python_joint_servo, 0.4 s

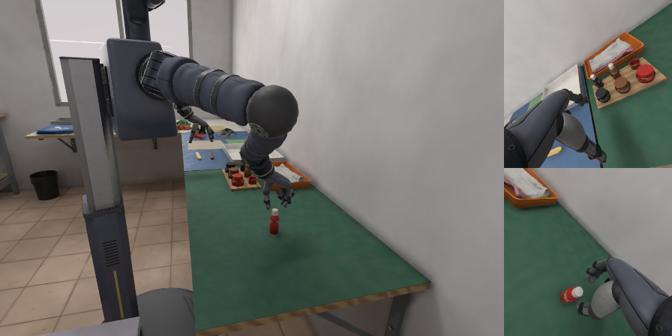R joints 66 73 -112 131 10 -60 96, 389 -288 114, 0 0 -100, 99 -11 0, 44, tips 15 18 124, 23 76 125, 6 76 126, -10 40 66, -21 39 60. L joints 71 98 -100 135 38 -40 54, 376 355 201, 0 0 -100, -99 11 0, 96, tips 15 11 123, 24 -101 126, 6 -104 126, -10 -40 66, -21 -39 59. Torso joints 814. Base. Camera -120 -930 522, 51 80 -33, 85 -53 3
right.servo_j([1.154, 1.280, -1.955, 2.282, 0.174, -1.044, 1.669])
right.gripper.move(0.044)
right.move_thumb(0.015, 0.018, 0.124)
right.move_index(0.023, 0.076, 0.125)
right.move_middle(0.006, 0.076, 0.126)
right.move_ring(-0.010, 0.040, 0.066)
right.move_little(-0.021, 0.039, 0.060)
left.servo_j([1.237, 1.704, -1.752, 2.356, 0.665, -0.706, 0.946])
left.gripper.move(0.096)
left.move_thumb(0.015, 0.011, 0.123)
left.move_index(0.024, -0.101, 0.126)
left.move_middle(0.006, -0.104, 0.126)
left.move_ring(-0.010, -0.040, 0.066)
left.move_little(-0.021, -0.039, 0.059)
torso.move(0.814)
base.move(0.000, 0.000, 0.000)

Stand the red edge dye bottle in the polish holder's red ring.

right.servo_j([1.122, 1.238, -1.987, 2.224, 0.107, -1.022, 1.730])
right.gripper.move(0.019)
right.move_thumb(0.016, 0.040, 0.120)
right.move_index(0.022, 0.066, 0.124)
right.move_middle(0.006, 0.065, 0.123)
right.move_ring(-0.010, 0.040, 0.063)
right.move_little(-0.021, 0.039, 0.057)
left.servo_j([1.238, 1.705, -1.750, 2.357, 0.668, -0.707, 0.944])
left.move_index(0.024, -0.104, 0.125)
left.move_little(-0.022, -0.039, 0.059)
